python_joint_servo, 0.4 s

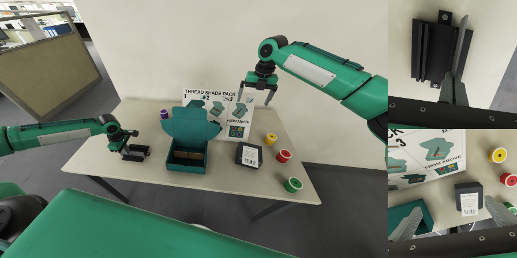R joints 96 24 -84 76 93 -100 52, 685 -118 312, 0 0 -100, 0 -100 0, 110. L joints 77 84 -101 116 78 -70 -49, 430 470 56, 0 0 -100, -99 -12 0, 2. Torso joints 658. Base. Head 14 46. Camera 134 21 650, 67 17 -72, 24 -97 0
right.servo_j([1.674, 0.419, -1.458, 1.321, 1.623, -1.743, 0.911])
right.gripper.move(0.110)
left.servo_j([1.350, 1.462, -1.764, 2.019, 1.356, -1.215, -0.847])
left.gripper.move(0.002)
torso.move(0.658)
base.move(0.000, 0.000, 0.000)
head.move(0.244, 0.805)

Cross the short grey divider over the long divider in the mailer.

right.servo_j([1.674, 0.420, -1.458, 1.322, 1.623, -1.743, 0.912])
left.servo_j([1.386, 1.487, -1.718, 2.050, 1.396, -1.290, -0.857])
left.gripper.move(0.000)
